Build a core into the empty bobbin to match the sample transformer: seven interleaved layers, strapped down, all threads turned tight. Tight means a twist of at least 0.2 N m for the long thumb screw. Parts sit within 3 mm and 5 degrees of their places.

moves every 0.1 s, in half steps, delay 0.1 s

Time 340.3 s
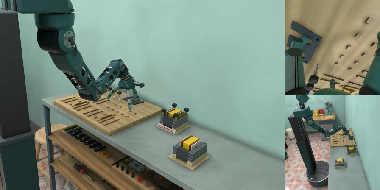C521 R480653617500600500426500433148t500420653i599557634m402557635e442610546

R500476503
hold
hold
hold
R503464508500514500500t500501500i469482519m530483518
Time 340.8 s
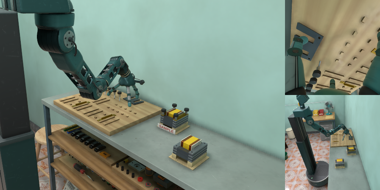C521 R480649618500600500425500434148t500420653i599557634m402557635e442609547

R508426518500530500500t500507500i464479519m535480518
R509402528500544500500t500508500m531482514
R510396531499554501500i482490504m518489504
R511390535500560500500t500502500i488493501m512493501
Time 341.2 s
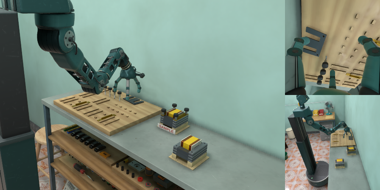C521 R482637621500600501413500450137t500426653i568539652m432539652e444603555

R511390535499560499500t500501500i490494500m511494500
R511392535499560499500t500502500i490494500m511494500
R513396534500556500500t500503500i490494500m511494500
R511410529500548500500t500507500i490494500m511494500
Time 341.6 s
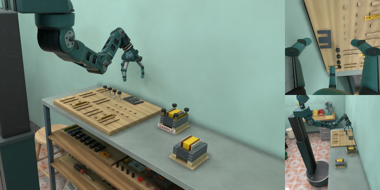C521 R484613629500600500400500493113t500429653i554531653m447531652e446581570

R509426522499540501500t500510500i490494500m511494500
R505450515500528500500t500512499i490494499m510494497
R503472508500516500500t500511499i490494494m510494492
R500490503t500510500i490494490m510494489
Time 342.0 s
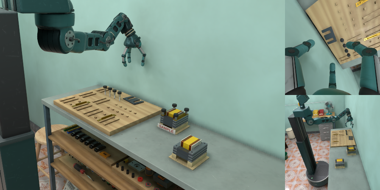C521 R486597634500600500403500523087t500440653i542524652m459523652e448557577

Rt500509500i489494485m508496489
Rt500511498i496498493
Rt500512493i496498494m503498495
Rt500511490
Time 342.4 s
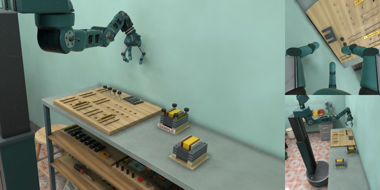C521 R486596634500600500403500525060t500452652i529517639m471517639e449554578

Rt500511487
R500502500t500509495i496498498m504498498
R500510500t500509500i489493494m511494494e500508500
R500522500t500498502i501500500m499500500e500520500
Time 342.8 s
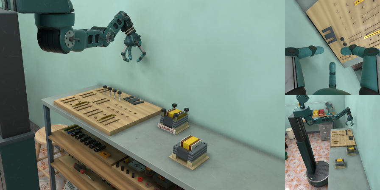C521 R486596634500600500403500525047t500467639i527516637m473516636e449554578

R500534500t500499496i503502501m497502501e500532500
R500540500t500498496e500538500
R500538500t500500497m497502501e499538501
R500538500t500500499e501538501
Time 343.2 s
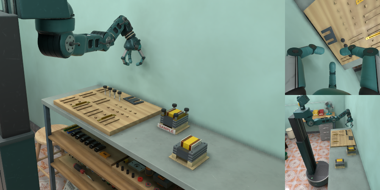C521 R486603634500600500403500525045t500468638i526515636m474515636e448560578

R500540500t500500499e500540500
R500538500e500538500
R500536500e500536500
R500534500e500534500
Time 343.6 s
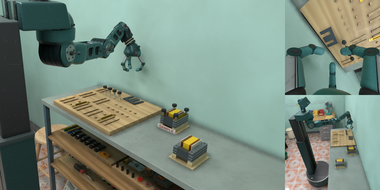C521 R486611634500600500403500525046t500468637i527516636m472516636e448569578

R500536500e500534500
R501532499e501534501
R501536499e500538500
R500534500e500536500
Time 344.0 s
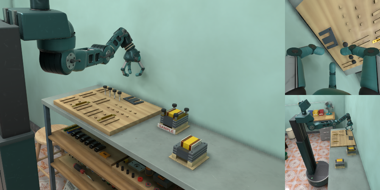C521 R486619634500600500403500525046t500468637i527516636m472516636e448576578

R500536500e499534501
R500532500e499532501
R500536500e500536500
R500536500e499536501
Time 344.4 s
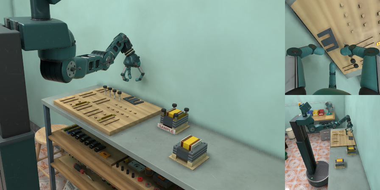C521 R486626634500600500403500525046t500468637i527516636m472516636e448583578

R500538500e500538500
R500538500e500538500
R500534500e500536500
R500536500e499536501
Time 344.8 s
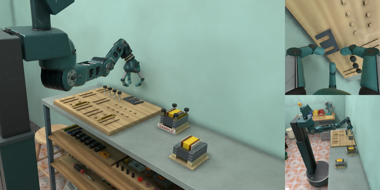C521 R486635634500600500403500525046t500468637i527516636m472516636e448592578

R499536499e499538501
R500536500e500536500
R500532500e500534500
R500526500e500530500
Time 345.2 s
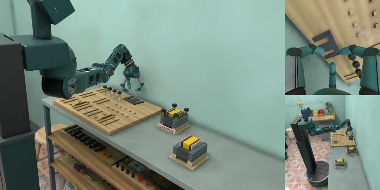C521 R486642634500600500403500525046t500468637i527516636m472516636e448599578

R500516500e500520503
hold
hold
hold
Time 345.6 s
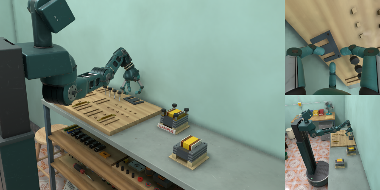C521 R486646634500600500403500525046t500468637i527516636m472516636e448604578

hold
hold
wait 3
R501508499
R501516499
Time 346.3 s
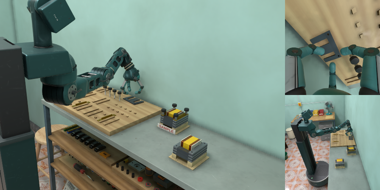C521 R486646634500600500403500525046t500468637i527516636m472516636e448604578

R500528500
R500538500
R500544500
R500540500
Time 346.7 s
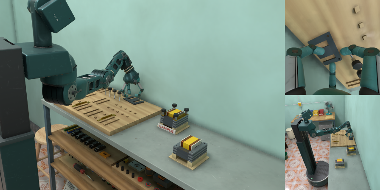C521 R486651634500600500403500525046t500468637i527516636m472516636e448607577

R500532500
R500522500
R500512500
R500506500
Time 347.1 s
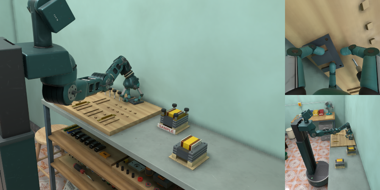C521 R486658634500600500403500525046t500468637i527516636m472516636e448611577

R501504499
hold
hold
R500502500t500501500i498499500m502499500
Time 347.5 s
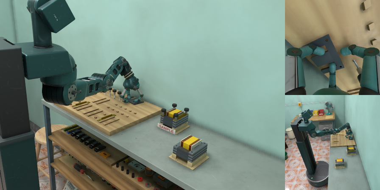C521 R486659634500600500403500525046t500469636i527516636m472516636e448611576

Rt500504500i496498500m504498500
hold
Rt500502500i496498500m504498500
Rt500501500i496498500m499500500
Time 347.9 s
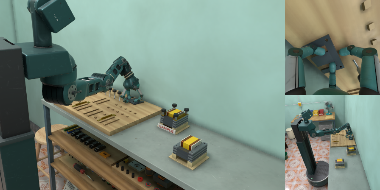C521 R486659634500600500403500525041t500470637i524514636m474515637e448611577

Ri496498501
Ri496498501
Ri496498500
Ri495497500
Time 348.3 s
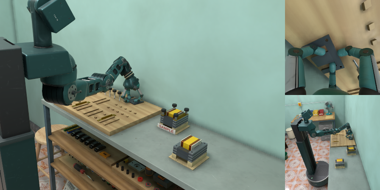C521 R486659634500600500403500525038t500471636i520511637m473515637e448611577

Ri499499499m501500500
Rt500508497i491495494m509495495
Rt500514493i484491487m518490489
Rt500519489i479488482m523487484
hold
Ri481489484
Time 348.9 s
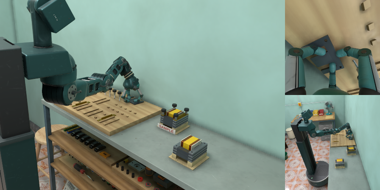C521 R486659634500600500403500525035t500471637i516510636m473515636e448611577

Ri483490486
Rm524486483
hold
R500498500
R500490500e500486500
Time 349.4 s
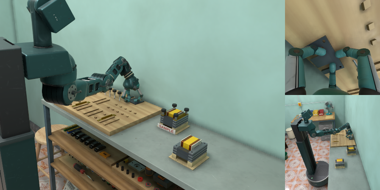C521 R486659634500600500403500525034t500472637i515509635m473516637e448611577

R500480500e500476503
R500468500e500466500
R501460499t500518488i484491487m524485482e500462500
R501450499m524485482e500454500
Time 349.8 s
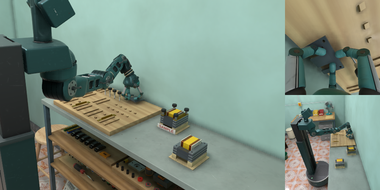C521 R486654634500600500403500525034t500472637i515508635m473516637e448607576

R500446500m524485482e499452501
R500440500i484491488m524484482e499448501
R500442500m524484482e499450501
R500448500t500518487m523484482e499452501
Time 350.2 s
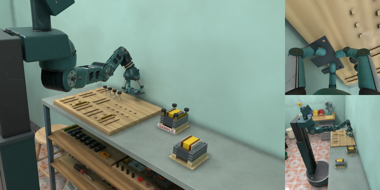C521 R486643634500600500403500525034t500472637i515508635m473516637e448597577

R499452499m523484482e499454501
R499452499m523484482e499454501
R500452500m523484481e500454500
R500454500m523484482e500454500
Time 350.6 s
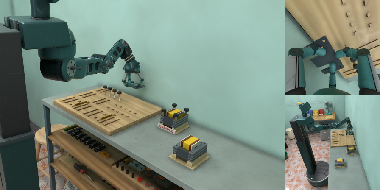C521 R486633634500600500403500525034t500472637i515508635m473516637e448587577

R500452500i484492489m523484482e500454500
R501452499i484492489m523483482e500454500
R501450499i484492489m523483482e500454500
R499450499i484492489m523483481e500454500
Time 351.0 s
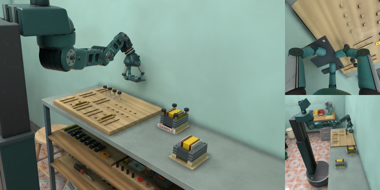C521 R486623634500600500403500525034t500472637i515508635m473516637e448577577

R499452499i485492489m523483481e499454501
R500452500i485492489m523483481e499454501
R500456500m523483481e500456500
R500452500i485492490m523483481e500454500
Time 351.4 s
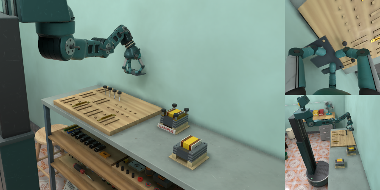C521 R486613634500600500403500525034t500472637i515508635m473516637e448567577

R499452499t500518486i485492490m523483481e500454500
R499450499i485493490m523483481e499454501
R499450499i485493490m523483481e500454500
R500450500i486493490m523483480e500452500
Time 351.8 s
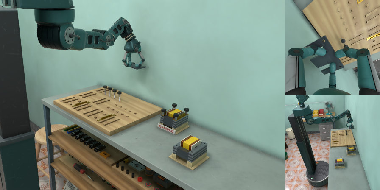C521 R486603634500600500403500525034t500472637i515508636m473516637e448557577

R501452499t500519486i486493490m524483480e500452500
R501454499m523482480e500454500
R500452500i486493491m523483481e500454500
R500452500i486493491m523483481e499454501
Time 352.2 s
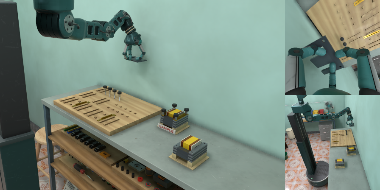C521 R486594634500600500403500525034t500472637i515508636m473516637e448547577

R499456499i486493491m523482481e499458501
R499466499i486493491m523482480e499462499
R499476499i487494491m523482480e500474500
R500484500i487494492m523482481
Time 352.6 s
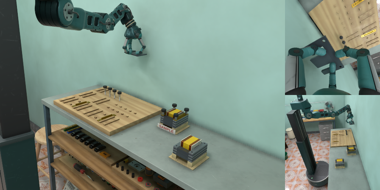C521 R486585634500600500403500525034t500472637i515508636m473516637e448538577

Ri487494492m523482481
Ri487494492m523482481
Ri487494492m523482480
Ri487494492m523482480
Ri487494493m523482481
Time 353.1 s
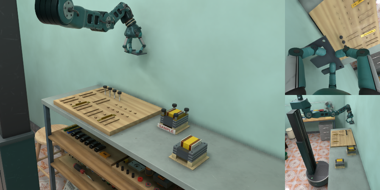C521 R486585634500600500403500525034t500472637i515508636m473516637e448536577

R500496497i487494493m523482481
R504500490501502499500i488494492m523482480
R509504478501506499500i488494492m523482480
R517514456501510499500i488495492m523482481
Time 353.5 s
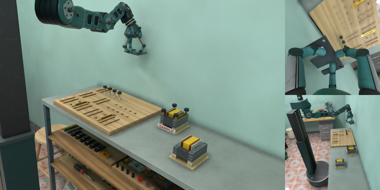C521 R487585633500600500403500526033t500472637i515508637m473516637e448538576

R527522433501512499500i488495492m523482480
R536536411501516499500i488495492m523482480
R542542402503520497500i488495492m523481480
R547550399503522497500i488495492m523481480
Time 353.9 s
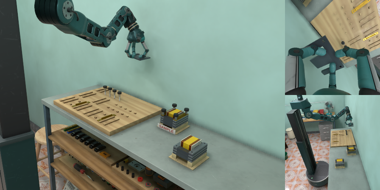C521 R492590621501600501406501534033t500472637i515508637m473516637e451555569

R550554399503524497500i488495492m523481480
R550554399503524497500i488495493m523481481
R549554401503524494500t500519485i489495493m523481480
R546550398501526496500i489495493m523481480
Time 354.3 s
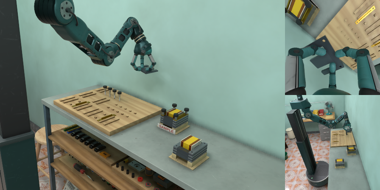C521 R502601599504600503413502550033t500472637i515508637m473516637e455573554

R544548394501528496500i489495493m523481480
R543546392501530496500i489496493m522481480
R540546392501532499500i489496494m522481481
R540546395501538499500i489496494m522481481
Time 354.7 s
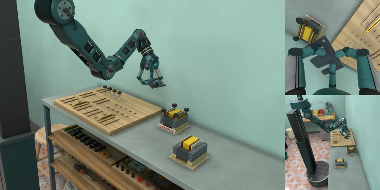C521 R512613577507600504425503567033t500472637i515508637m473516637e457584540

R542550397500542500500i489496494m523481480
R542554397500544500500i489496494m523481480
R543554398499548501500i489496494m522481480
R543552398499554501500i490496494m522481481
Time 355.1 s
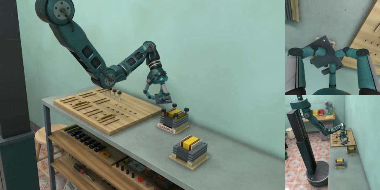C521 R521624554508600503448502586033t500472637i515508637m473516637e459589528

R542550397500556503500i490496494m522481480
R537548395500560503500i490496494m522481480
R533544397499562504500i490496494m522481480
R524540413499552504500i490497494m522480480
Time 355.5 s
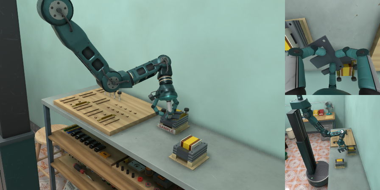C521 R530635532506600500488501599033t500472637i515508637m473516637e466588520

R516538433497540503500i490497494m522480480
R507530460499526501500i490497494m522480480
R502520483500512500500i490497495m522480481
R500510494i490497495m522480481
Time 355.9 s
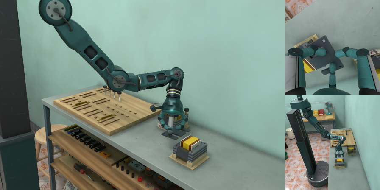C521 R534644517502600498519502598033t500472637i515508637m473516637e473584515

R500502500499500499500i490497495m522480481
Ri490497495m522480480
Ri490497495m522480480
Ri491497495m522480481
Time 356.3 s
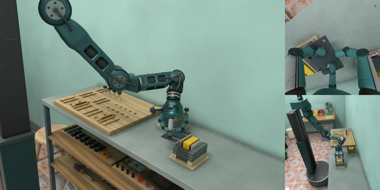C521 R534646516502600498521502598033t500472637i515508637m473516637e474584514

Ri491497495m521480481
Ri491497495m521480480
Ri491498495m522480480
Ri491498495m522480480
Ri491498495m521480480
Ri491498495m521480480
R500500497501500501500i491498495m521479480
R501504496503500506500i491498495m521479480
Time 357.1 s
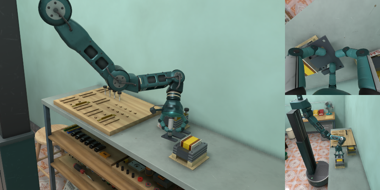C521 R534646516502600498520502598033t500472637i515508637m473516637e474584514

R504506496506500508500i491498495m521479480
R507508496509500508500i491498495m521479480
R510508493507502507500i491498495m521479480
R510504490504502504500i491498496m521479480
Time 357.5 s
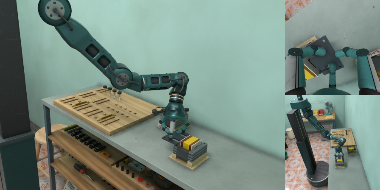C521 R535648515496600503521498598033t500472637i515508637m473516637e477581513

R510500490i491498496m521479480
R508500491i491499496m521479480
R507498493i491499496m520479481
Ri491499496m521479481
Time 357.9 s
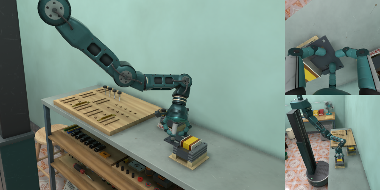C521 R537648514495600504521497598033t500472637i514508637m473516637e480578512

R501498496i491499496m520479481
Rt500518486i491499496m521479480
Ri491499496m520479481
Ri491499496m520479481
Rt500519486i491499496m520478481
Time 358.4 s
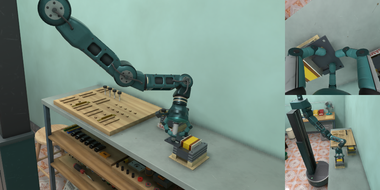C521 R538649513495600504521497598033t500472637i514508637m473516637e481578512

R500498497i491499496m520478480
R504498496i491499496m520478480
R510496490i491499496m520478480
R512496487i491499496m520478481
R514498485500500500500i491499496m520478481
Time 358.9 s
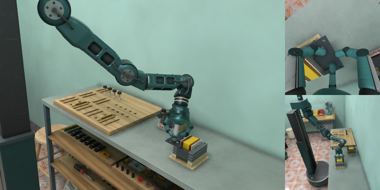C521 R539648512495600504521497598033t500472637i514508637m473516637e482577512

R514498485i491499496m520478481
R511498488i491499496m520478480
R507498493i491499496m520478480
Ri491499496m520478481
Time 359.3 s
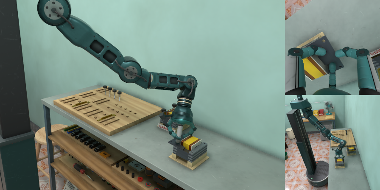C521 R541649509495600504521497598033t500472637i514508637m473516637e486573511

Ri491500496m520478481
Ri491500496m520478480
Ri491500496m520478480
Ri491500496m520478480
Ri491500496m520478481
Ri491500496m520478481
R497498500i491500496m520478480
Ri491500496m520478480
